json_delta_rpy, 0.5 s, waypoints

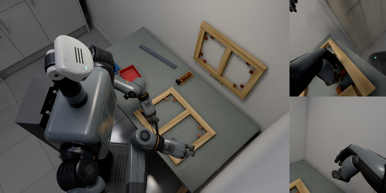R 445 -38 293, 52 25 -82, 80 -47 37, 25, tips 17 26 123, 25 67 124, 6 68 124, -13 40 67. L 245 208 40, 4 1 -100, -59 81 -1, 25, tips 17 -26 123, 25 -68 124, 6 -68 125, -13 -40 66. Base. Camera 333 -320 1226, -9 48 -87, 99 10 -5

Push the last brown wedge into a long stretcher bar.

{"right": {"position": {"x": 0.1, "y": 0.2, "z": 0.0}, "thumb": {"thumb_x": -0.5, "thumb_y": -0.3, "thumb_z": -0.1}, "index": {"index_x": -0.2, "index_y": 0.2, "index_z": 0.0}, "middle": {"middle_x": 0.0, "middle_y": 0.1, "middle_z": 0.1}, "ring": {"ring_x": 0.0, "ring_y": 0.0, "ring_z": 0.2}}, "left": {"position": {"x": 0.0, "y": 0.0, "z": 7.9}, "grip": 0.27, "thumb": {"thumb_x": 0.1, "thumb_y": 0.5, "thumb_z": 0.0}, "index": {"index_x": -0.3, "index_y": 0.4, "index_z": 0.0}, "middle": {"middle_x": 0.0, "middle_y": 0.4, "middle_z": -0.1}, "ring": {"ring_x": -0.2, "ring_y": 0.0, "ring_z": 0.1}}, "base": {"forward": -0.2, "left": 0.0, "turn_left": 0.0}}
